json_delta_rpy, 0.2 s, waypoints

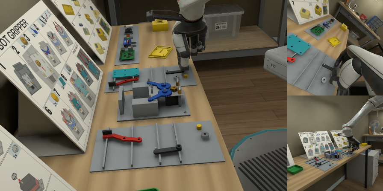R 491 -131 816, 2 6 -100, -38 -92 -6, 4, tips 24 48 155, 25 85 157, 9 62 105, -14 57 93, -30 55 85. Camera 914 695 1255, -28 -82 -50, -93 36 -9

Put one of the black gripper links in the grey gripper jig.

{"arm": {"position": {"x": 5.2, "y": -2.2, "z": -7.7}, "rotation": {"roll": 0.0, "pitch": -0.2, "yaw": 0.0}, "thumb": {"thumb_x": -0.1, "thumb_y": 0.2, "thumb_z": 0.0}, "index": {"index_x": 0.0, "index_y": -0.4, "index_z": -0.2}, "middle": {"middle_x": -0.1, "middle_y": 0.7, "middle_z": -0.4}, "ring": {"ring_x": -0.1, "ring_y": 0.2, "ring_z": -0.3}, "little": {"little_x": 0.1, "little_y": 0.6, "little_z": -0.7}}}
